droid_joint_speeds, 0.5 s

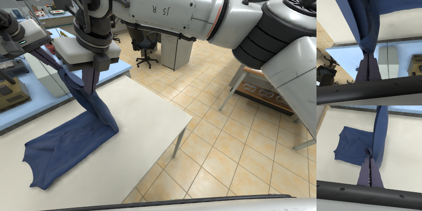R joints 106 -3 -84 76 -78 68 31, 444 212 1106, 12 50 -86, 78 -58 -23, 3. L joints 102 59 -82 86 -106 86 -113, 609 417 1108, 50 15 -85, -61 76 -22, 3. Torso joints 365. Base. Head -3 48. Camera 149 -4 1333, 67 -4 -74, -5 -100 0

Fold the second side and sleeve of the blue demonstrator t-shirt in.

[0.01, -0.13, -0.07, 0.08, -0.01, -0.21, 0.20, 0.97, -0.04, 0.37, 0.02, 0.28, 0.04, -0.07, -0.10, 0.98, -0.002, 0.000, 0.000, 0.000, 0.00, 0.00]
